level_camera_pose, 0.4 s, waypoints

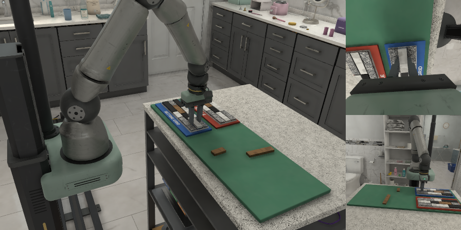R 97 594 1035, 0 100 0, -89 0 -45, 22. Base. Camera 643, 1 49 87, 100 -2 0
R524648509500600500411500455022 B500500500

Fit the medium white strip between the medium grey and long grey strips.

R524649509500600500411500455000
